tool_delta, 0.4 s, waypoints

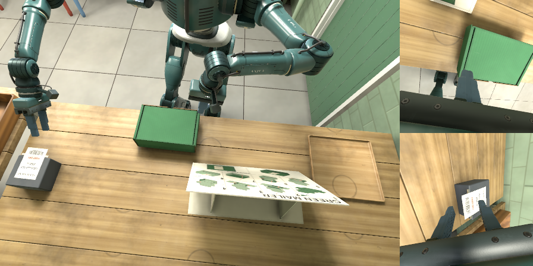R -550 687 311, -2 71 -70, 4 -70 -71, 46. L 15 647 377, -18 98 -7, -98 -17 9, 0. Base. Camera 829, 2 91 40, 100 -2 0

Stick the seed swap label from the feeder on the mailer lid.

R465495498490493513500 L500500500500500500500 B500500500
